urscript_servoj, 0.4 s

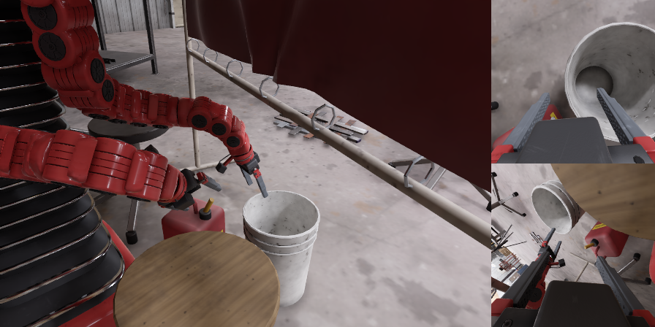R joints -8 7 -29 19 -5 -35 51, 346 317 538, -35 66 -66, -43 -74 -51, 80. L joints 43 0 28 21 43 -23 37, 214 619 371, 5 36 -93, 99 -13 1, 80. Torso joints 386. Camera 894 -14 978, -66 57 -48, 65 76 0
servoj([-0.1384, 0.1157, -0.5015, 0.3400, -0.0787, -0.6156, 0.8821]) # right
rq_move(0) # right
servoj([0.7571, 0.0056, 0.4849, 0.3710, 0.7527, -0.4101, 0.6530]) # left
rq_move(0) # left
set_torso([0.386])

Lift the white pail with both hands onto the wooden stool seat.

servoj([-0.1621, 0.1099, -0.5015, 0.3481, -0.0953, -0.6162, 0.8753]) # right
servoj([0.7504, 0.0074, 0.4846, 0.3609, 0.7501, -0.4034, 0.6417]) # left
